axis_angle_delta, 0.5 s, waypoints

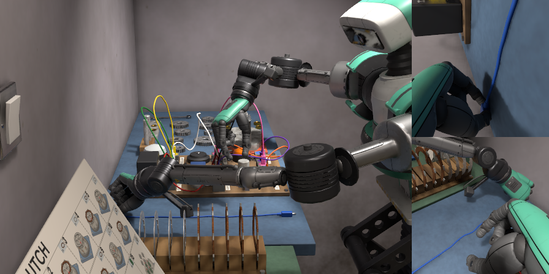R 456 21 133, -19 32 -93, 86 50 0, 16, tips 14 25 124, 15 69 125, 6 44 74, -10 40 66, -21 39 59. L 757 83 6, 76 0 -65, 0 100 0, 1, tips 15 -36 123, 16 -59 125, 6 -45 63, -10 -42 57, -22 -41 52. Base. Camera 514 1379 591, 1 -96 -29, -100 -1 -2

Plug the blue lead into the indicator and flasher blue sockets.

right position: 0.0 0.2 0.2; rotation: -0.97 -0.21 -0.15 0.3; gripper: 1.7; thumb: 0.0 0.0 0.0; index: 0.0 0.1 0.0; middle: 0.1 0.0 -0.1; ring: 0.0 0.0 -0.1; little: 0.0 0.0 0.0
left position: -0.4 -0.2 1.8; rotation: 0.19 -0.62 0.76 0.6; gripper: 0.0; thumb: 0.1 -0.9 -0.3; index: 0.1 0.9 -0.3; middle: 0.0 0.0 -0.1; ring: 0.0 -0.1 -0.1; little: 0.0 0.0 0.0
base: 0.0 0.1 0.0
